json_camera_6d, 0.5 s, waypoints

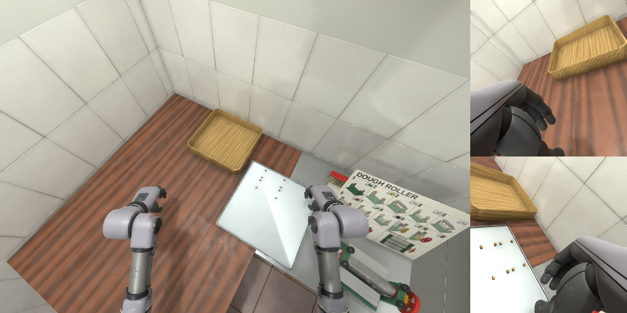R 289 174 709, 0 46 89, 0 -89 46, 22, tips 15 28 124, 22 65 125, 5 66 125, -11 40 66, -27 38 59. L -291 180 719, 0 46 89, 0 89 -46, 33, tips 15 -23 124, 23 -71 126, 5 -71 126, -11 -40 66, -27 -37 59. Base. Head 0 63. Camera 929, 0 -45 -89
{"right": {"position": [0.289, 0.174, 0.709], "rotation": [-1.000, 0.000, 0.001, 0.001, -0.889, 0.458], "gripper": 0.022, "thumb": [0.015, 0.028, 0.124], "index": [0.022, 0.065, 0.125], "middle": [0.005, 0.066, 0.125], "ring": [-0.011, 0.040, 0.066], "little": [-0.027, 0.038, 0.059]}, "left": {"position": [-0.291, 0.180, 0.719], "rotation": [1.000, -0.003, 0.000, 0.002, 0.889, -0.457], "gripper": 0.033, "thumb": [0.015, -0.023, 0.124], "index": [0.023, -0.071, 0.126], "middle": [0.005, -0.071, 0.126], "ring": [-0.011, -0.040, 0.066], "little": [-0.027, -0.037, 0.059]}, "base": [0.000, 0.000, 0.000], "head": [-0.001, 1.099]}

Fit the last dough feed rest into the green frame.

{"done": true}
